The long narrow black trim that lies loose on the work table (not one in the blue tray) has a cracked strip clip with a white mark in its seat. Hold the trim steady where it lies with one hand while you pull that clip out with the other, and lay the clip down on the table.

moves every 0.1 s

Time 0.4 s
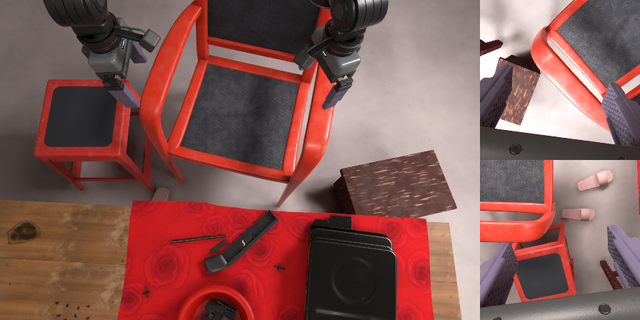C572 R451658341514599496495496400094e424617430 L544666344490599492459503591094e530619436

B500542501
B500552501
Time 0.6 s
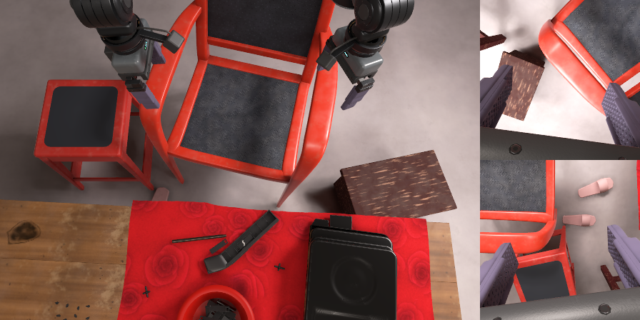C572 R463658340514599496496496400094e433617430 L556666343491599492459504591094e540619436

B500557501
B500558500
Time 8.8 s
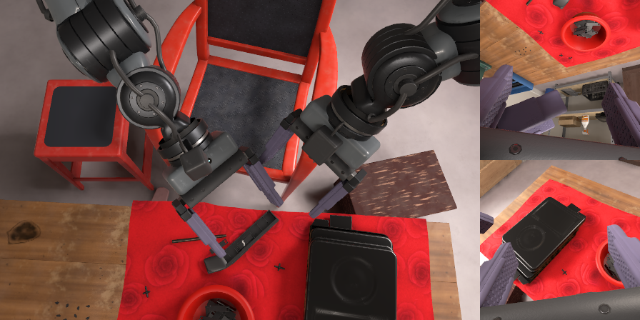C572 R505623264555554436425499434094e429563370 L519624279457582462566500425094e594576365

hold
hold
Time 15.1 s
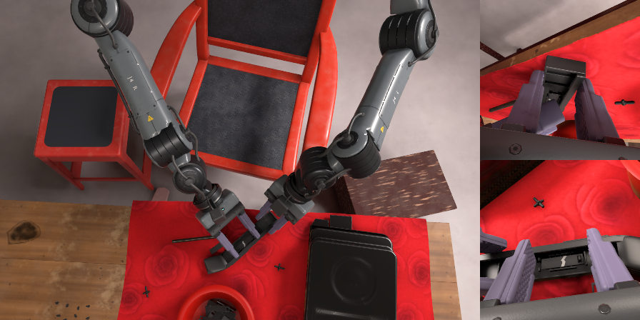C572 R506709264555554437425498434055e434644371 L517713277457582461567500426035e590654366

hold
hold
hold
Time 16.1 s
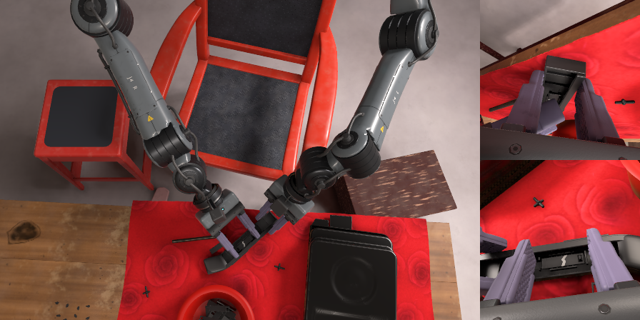C572 R506709264555554437425498434055e434644371 L518713277458582462567500426035e590654366

R501504500
R501507499
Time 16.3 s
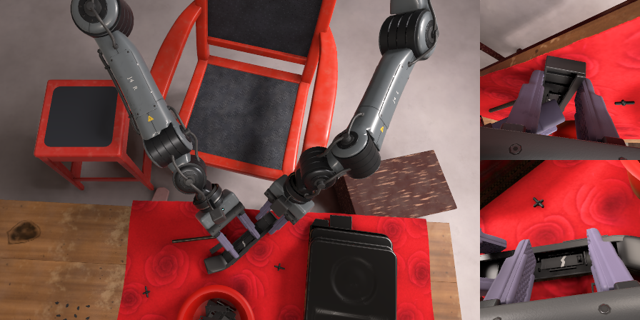C572 R506710264555554437425498434055e435644371 L517713277458582461567500426035e590654366

R501507500
R501505501
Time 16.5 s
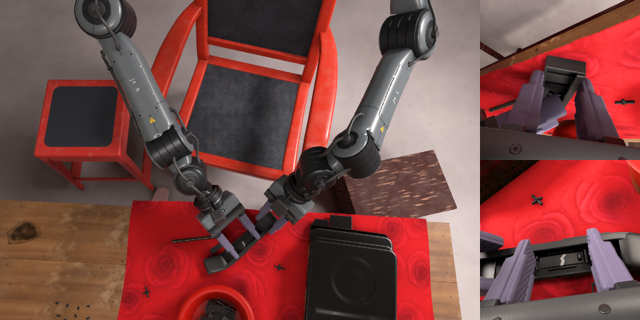C572 R506712264555555437425498433055e436645371 L518713277458582462567500426035e590654366

R500504500
R500503500500500500495 L500503501
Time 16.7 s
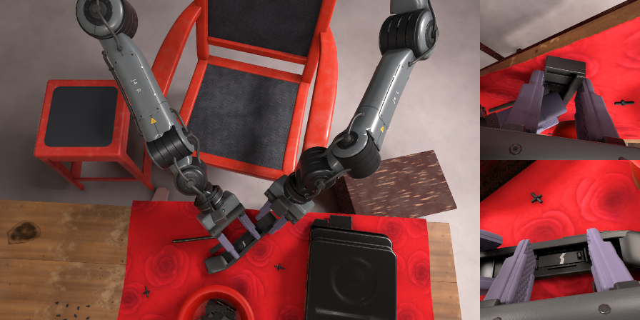C572 R506712264555554437425498434055e436645371 L518713277458582461567500426035e590654366

R499502500
hold
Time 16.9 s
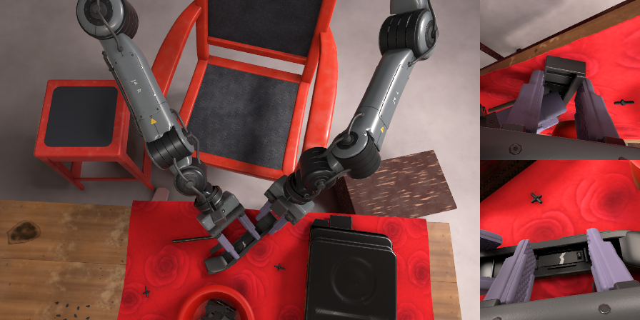C572 R506712264555554437425499433055e436645371 L518713277458582462567500426035e590654366

hold
hold
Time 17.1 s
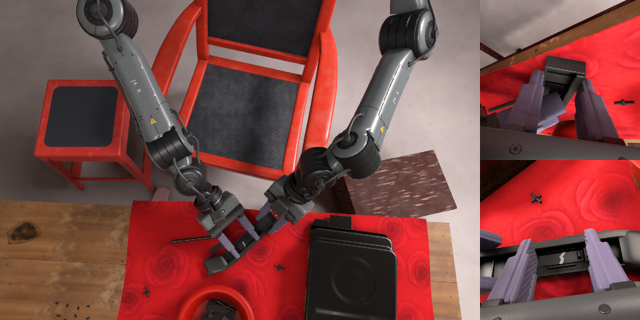C572 R506712264556554437425499433051e436645371 L518713277458582462567500426035e590654366

R499502500500500501495
hold
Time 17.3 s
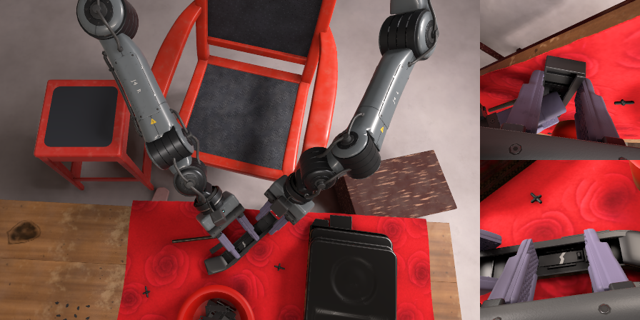C572 R506712264555554437426499433050e436645371 L518713277458582461567500426035e590654366

R499502501500500501495
hold
R499501500501500500500
R499500500501500499500
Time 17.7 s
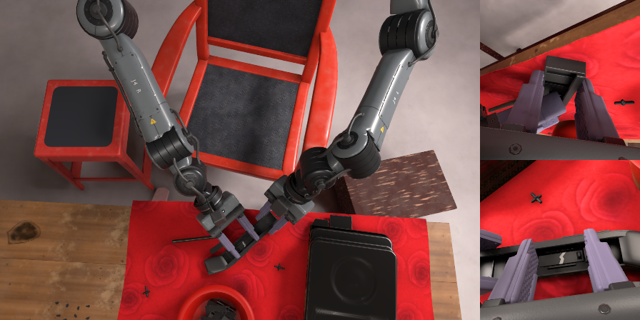C572 R506712264556554437426499433050e436645371 L518713277458582462567500426035e590654366

R499500500502500498500
R500499500502500498505
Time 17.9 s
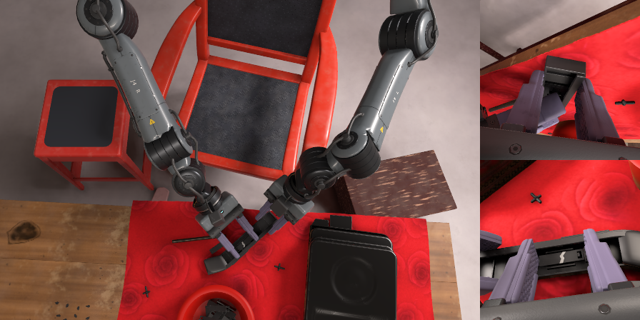C572 R506712264556554438426501433049e437645371 L517713277458582462567500426035e590654366

hold
hold
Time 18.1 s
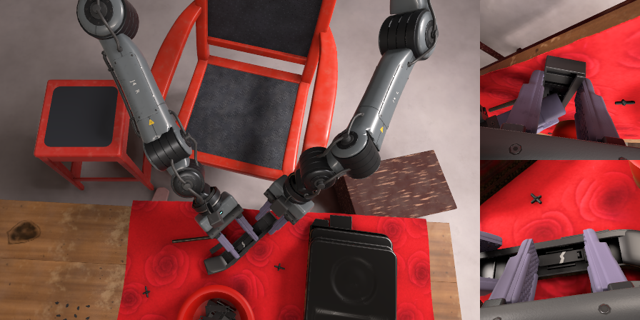C572 R506712264557554438426502433049e437645371 L517713277458582461567500426035e590654366

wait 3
R500500501500500500509
hold
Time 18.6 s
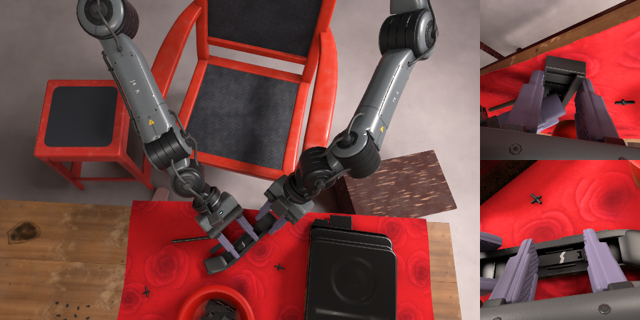C572 R506712264557554438426502433049e437645371 L517713277457582461567500426035e590654366

hold
R501501500499500501500
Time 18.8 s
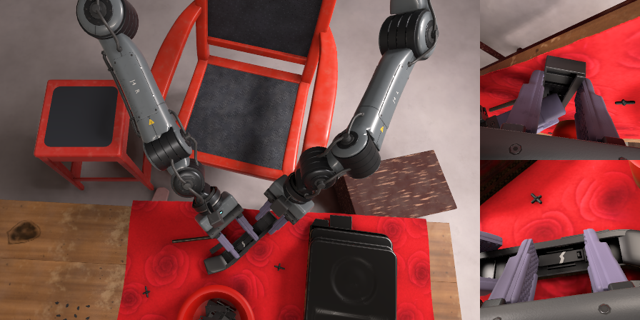C572 R506712264557554438426502433049e437645371 L517713277457582461567500426035e590654366

R501501500498500502500
R500501501498500503500
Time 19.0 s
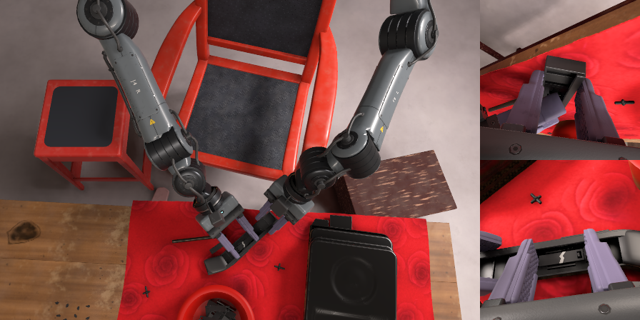C572 R506712264556554437425500433049e437645371 L517713277458582461567500426035e590654366

R500500501498500503500
R501500501497500503509
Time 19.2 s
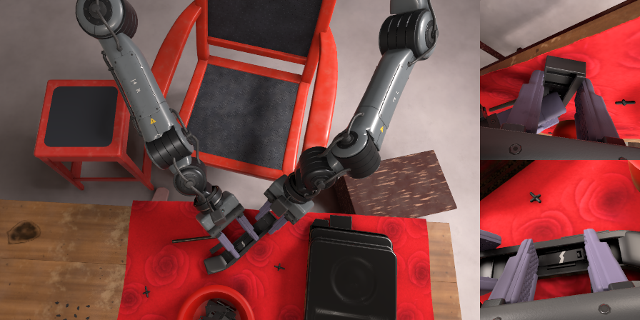C572 R506712264555555437425497433049e436645371 L517713277457582461567500426035e590654366

R501500501497500503500
R501500501498500503500
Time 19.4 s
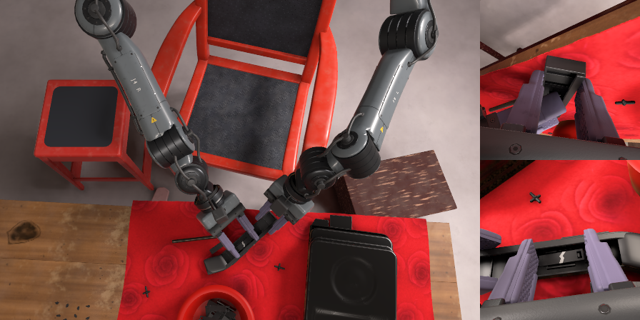C572 R506712264553554435426494434050e436645371 L517713277457582462567500426035e590654366

hold
R500500500499500500497
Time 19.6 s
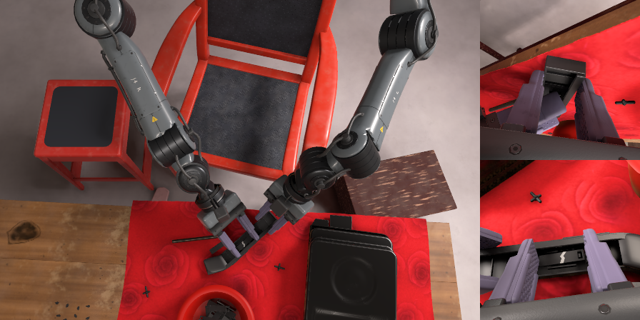C572 R506712264553555435426492433049e435645371 L517713277458582461567500426035e590654366

hold
R500501500
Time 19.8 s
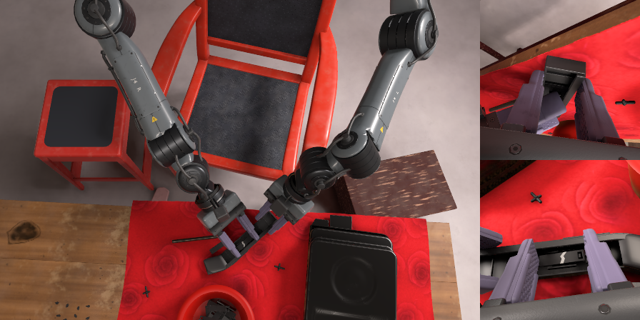C572 R506712264553554435426492433049e435645371 L517713277457582462567500426035e590654366

hold
hold
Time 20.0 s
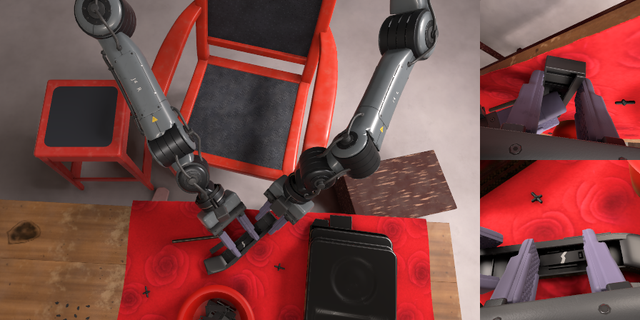C572 R506712264553554435426493433047e435645371 L517713277457582461567500426035e590654366

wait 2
R500499500
R500498500
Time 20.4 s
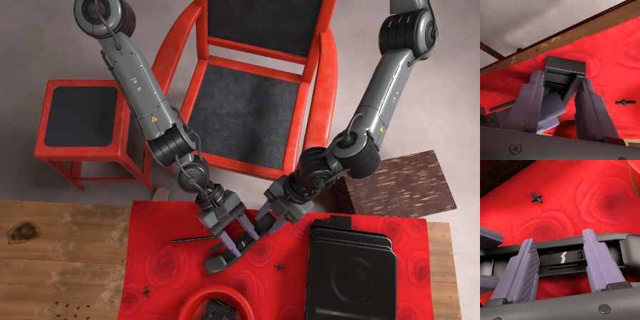C572 R506712264553554435426492433047e435645371 L517713277457582462567500426035e590654366

R500496500
R500494500
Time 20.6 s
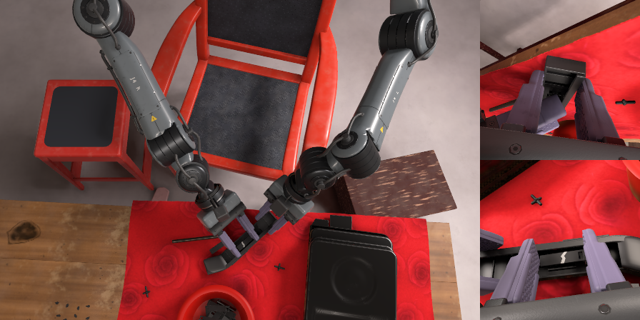C572 R506711264553554435426492434047e435644371 L517713277457582462567500426035e590654366

R501492501
R501491501
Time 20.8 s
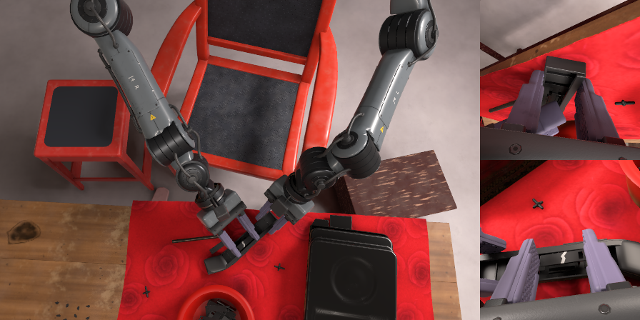C572 R506709264553554435426492433047e434644371 L517713277457582461567500426035e590654366

R500491501
R500493501
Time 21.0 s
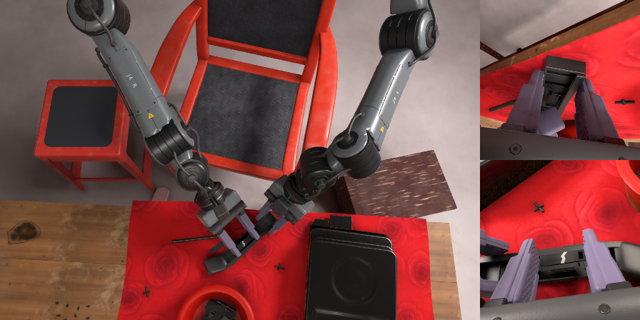C572 R506707264553554435426492434047e433643371 L517713277458582462567500426035e590654366

R500496501
hold
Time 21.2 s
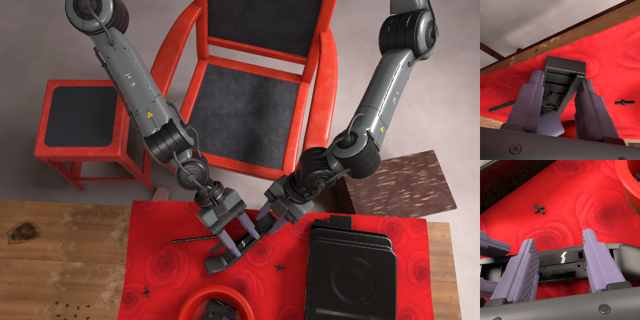C572 R506706264553554435426492434047e432642371 L517713277458582462567500426035e590654366

hold
hold
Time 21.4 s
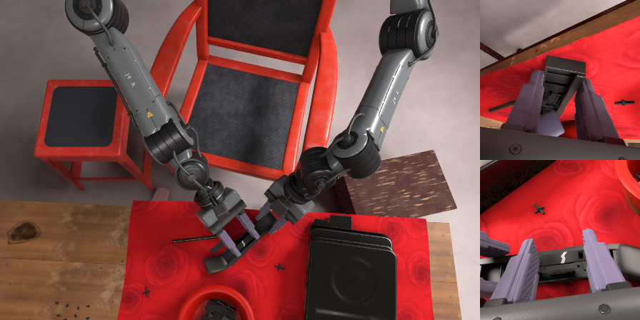C572 R506706264553554435426492434047e432642371 L517713277458582461567500426035e590654366

hold
hold
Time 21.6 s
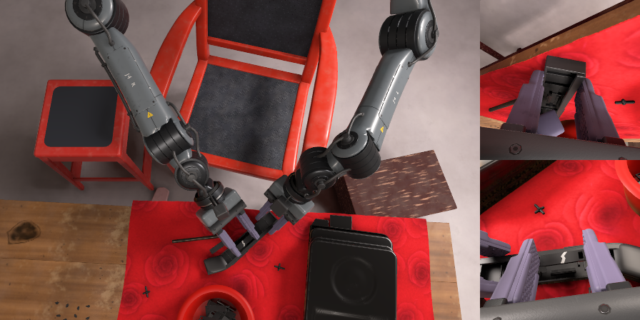C572 R506706264553554435426492434047e432642371 L518713277458582462567500426035e590654366

hold
R500501501
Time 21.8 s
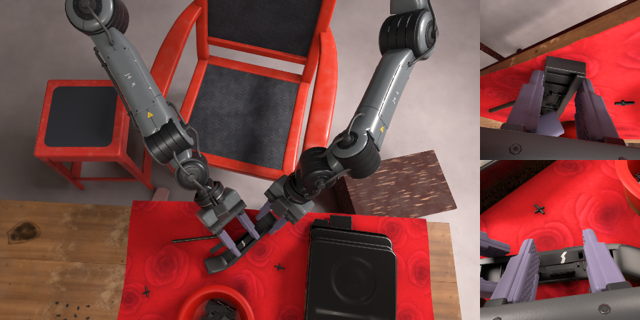C572 R506706264553554435426492434047e432642371 L517713277458582462567500426035e590654366

hold
hold
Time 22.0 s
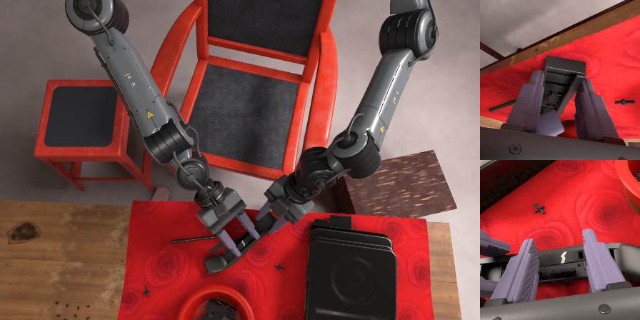C572 R506706264553554435426492434047e432642371 L517713277458582462567500426035e590654366

hold
hold
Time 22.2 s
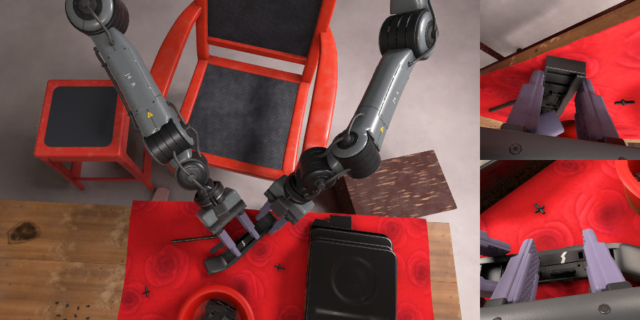C572 R506706264553554435426492434047e432642371 L518713277458582462567500426035e590654366

hold
hold
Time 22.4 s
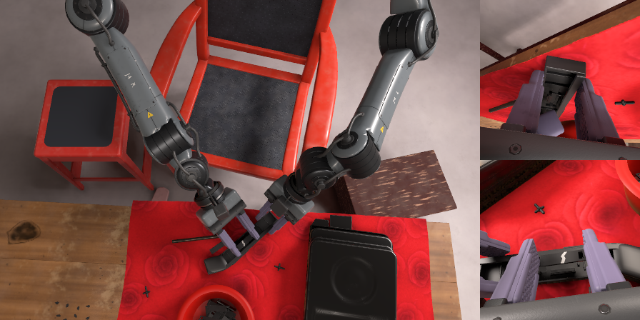C572 R506706264553554435426492434047e432642371 L517713277458582461567500426035e590654366

hold
hold
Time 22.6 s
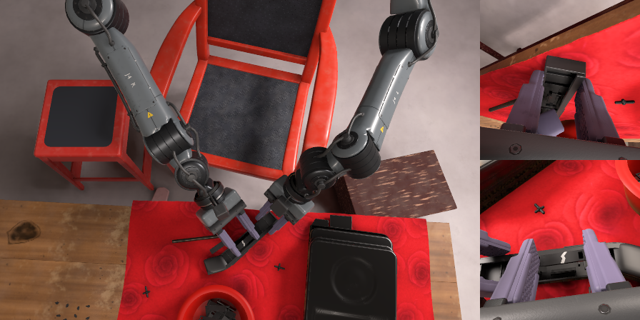C572 R506706264553554435426492434047e432642371 L518713277458582462567500426035e590654366

hold
hold
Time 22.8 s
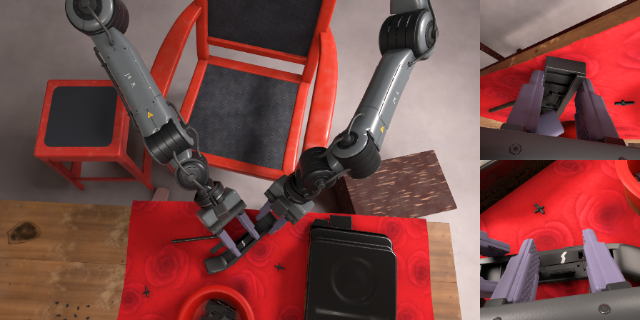C572 R506706264553554435426492434047e432642371 L517713277458582462567500426035e590654366

hold
hold
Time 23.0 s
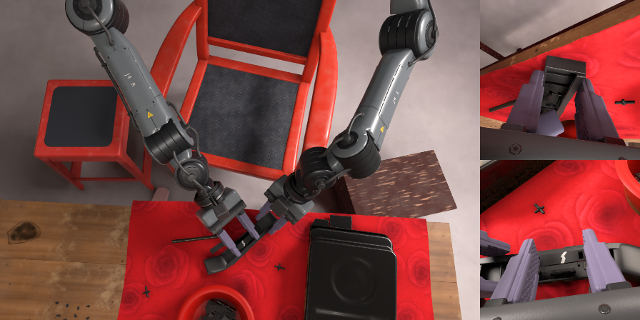C572 R506706264553554435426492434047e432642371 L517713277458582461567500426035e590654366

hold
R496500505501502500500 L500502501500500500525
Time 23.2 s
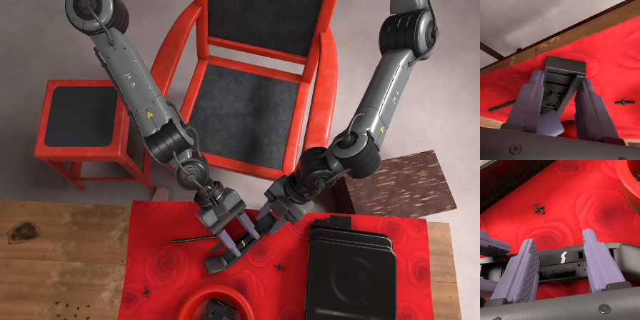C572 R506706264553554434425492434047e432642371 L518713277458582462567500426035e590654366

R491499509501504500500
R486499514501505500500
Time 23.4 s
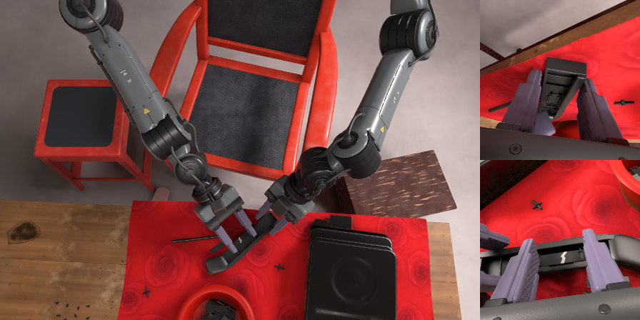C572 R503706267550555433423493437047e429642372 L518714277458582462567500426046e590654366

R483499517501507499500
R482499516501508499500
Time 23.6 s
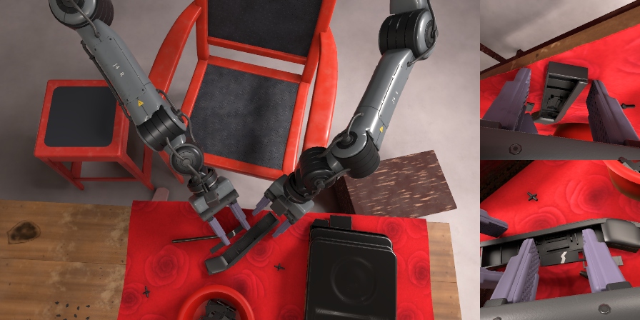C572 R499705271547555431419494441047e424643375 L518714278458582462567500426060e590655366

R484500514501508498500
R487502511501508498500
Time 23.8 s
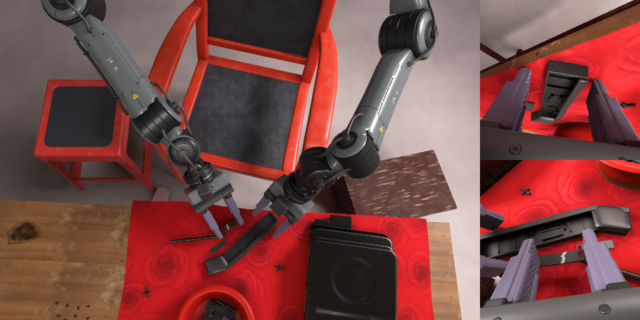C572 R496705274543555428416496446047e419643378 L518714277458582462567500426060e590654366

R490504509501508499500 L500498499
R493506507501508499500 L501494500
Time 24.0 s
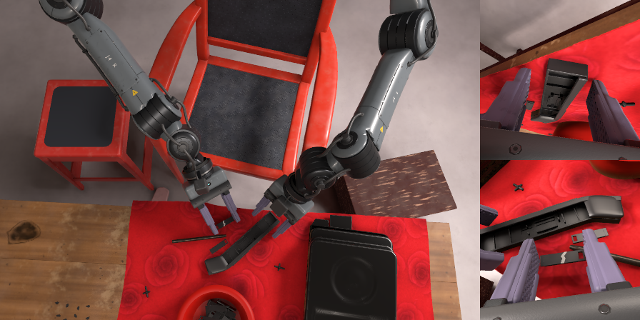C572 R494706275539555426413497452047e417644380 L518713277458582462567500426060e590654366

R494509504501509498500 L502488501
R496511502500508499500 L504480504
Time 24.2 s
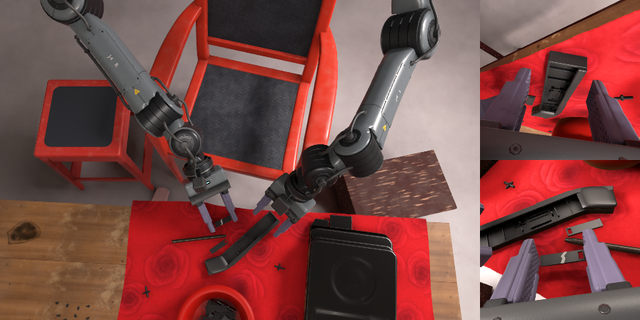C572 R492709276534555424409498458047e417646381 L518710278458582462567500426060e591654366

R499511501500506499500 L507475507
R500510500500504499500 L514475511
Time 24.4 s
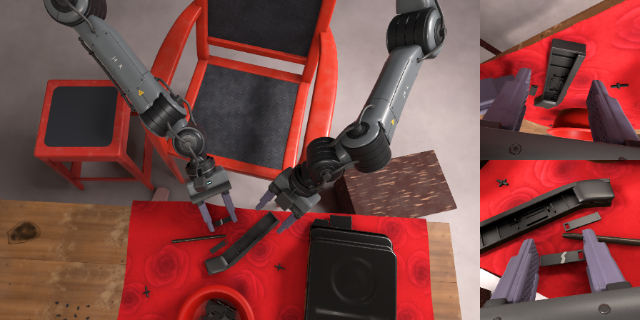C572 R492711276532555423408499461047e418648381 L520704280458582461567500426060e593654366

R500508500500503499500 L517475515
R500505500 L519479517
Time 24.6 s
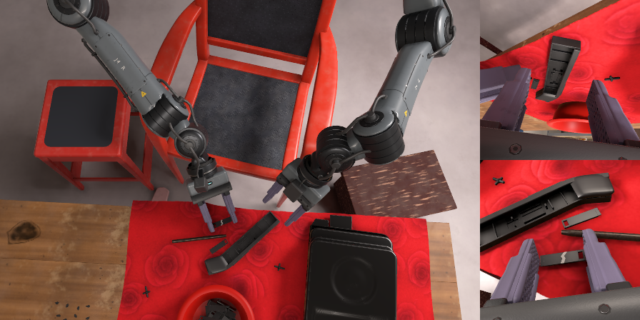C572 R492713276531555422407499463047e419649381 L524698283458582461567499426060e598654367

R500503500 L519483517
R499502500 L515488514
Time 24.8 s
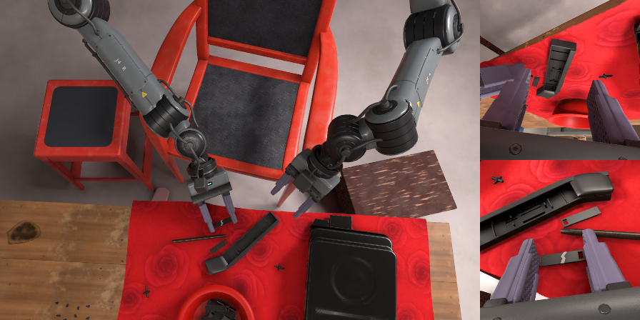C572 R492713276531555422407499463047e419649381 L529695287458582461567499426060e603655369

R500501500 L510493510
L505496506
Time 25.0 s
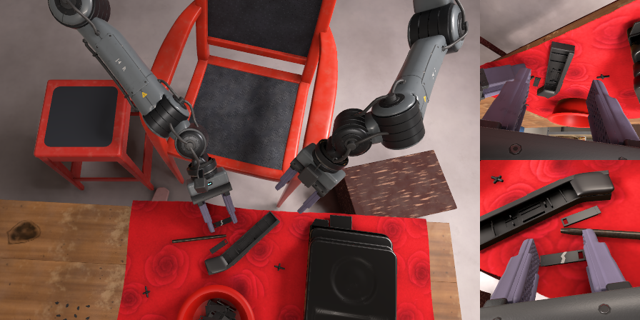C572 R492713276531555422407499463047e419649381 L530694289458582461567499426060e606655370

hold
hold
hold
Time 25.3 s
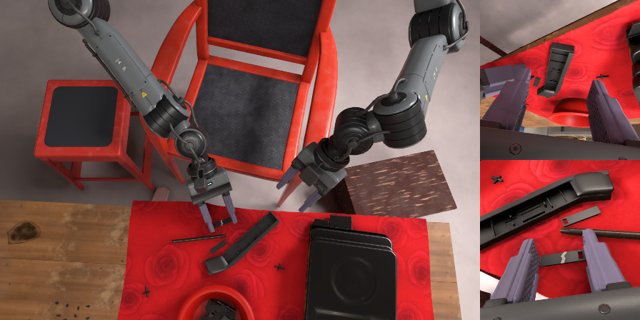C572 R492713276531555422407499463047e419649381 L531693289458582462567500426060e606655370

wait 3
R500500499
hold
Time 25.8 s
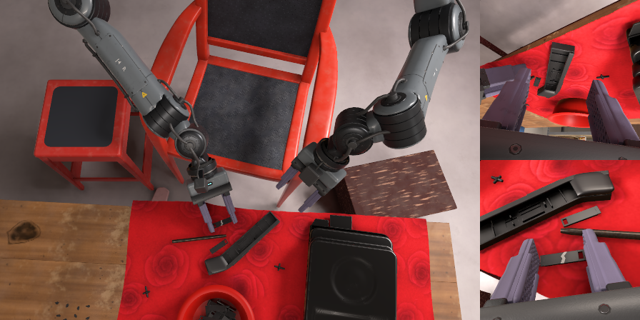C572 R492713276531555422407499463047e419649381 L530693289458582462567500426060e606655370

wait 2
R500500500500500500510
hold
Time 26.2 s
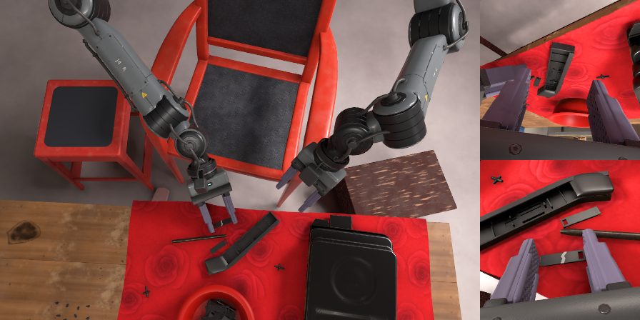C572 R492713276531555422407499463047e419649381 L530693289458582462567500426060e606655370

hold
hold
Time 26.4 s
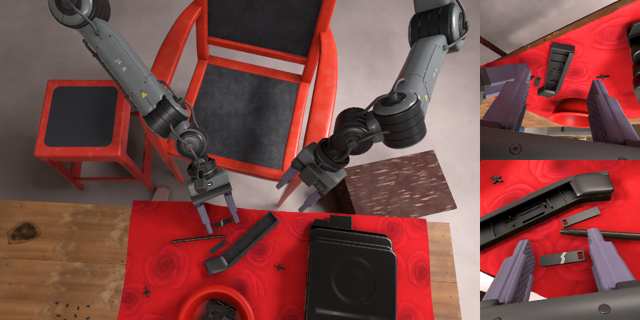C572 R492713276531555422407499463057e419649381 L530693289458582462567500426060e606655370

hold
hold
R500497501
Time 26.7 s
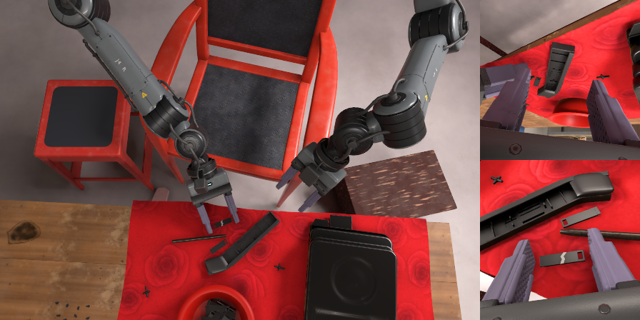C572 R492713276531555422407499463057e419649381 L530693289458582462567500426060e606655370

R500491501
R498483502
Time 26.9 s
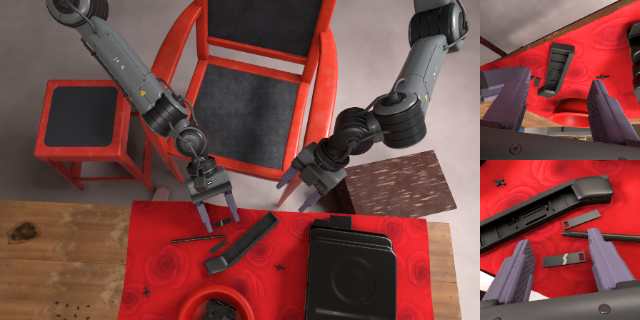C572 R492710276531555422407499463057e418648381 L531693289458582462567500426060e606655370

R497477504
R496474508
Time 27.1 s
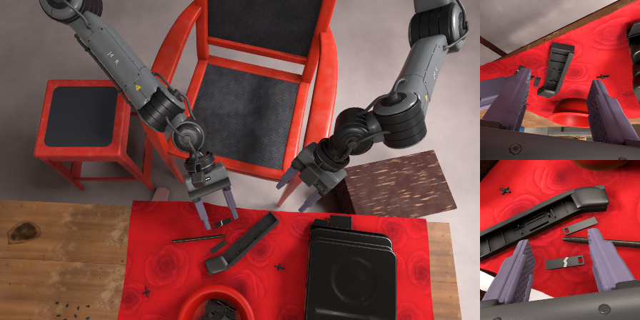C572 R491705278531554422407499463057e416646382 L530693289458582462567500426060e606655370

R495475512
R494477514
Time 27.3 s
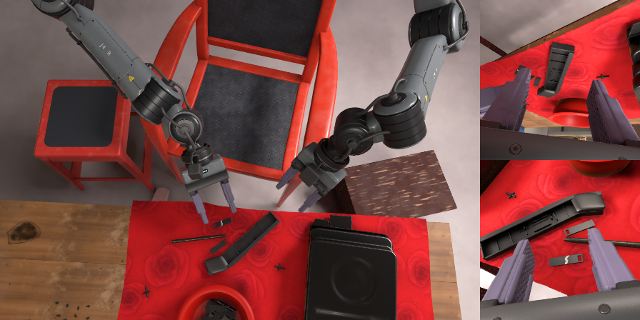C572 R490699281530555422407499463057e412644383 L530693289458582462567500426060e606655370

R494480515
R495485514
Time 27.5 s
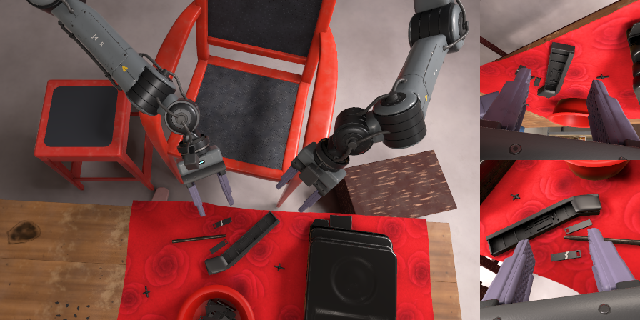C572 R489695284530555422407499463057e408642385 L530693289458582462567500426060e606655370

R496491511
R498495506
